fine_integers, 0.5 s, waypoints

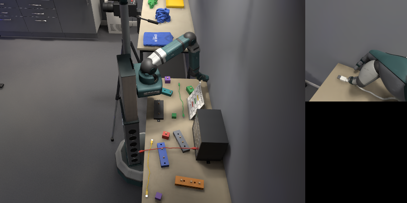R 605 208 69, 11 49 -87, 95 -30 -5, 16, tips 15 25 124, 15 69 126, 7 43 74. Base. Camera -210 -1198 1423, 17 67 -73, 97 -23 2
60477,20821,6855,-22233,-16064,-5461,1554,1508,2543,12412,1495,6852,12570,671,4342,7391,0,0,0

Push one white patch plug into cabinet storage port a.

60775,23566,1548,-21765,-16917,-5222,1540,1452,2517,12421,1464,6887,12566,667,4350,7411,17,0,4
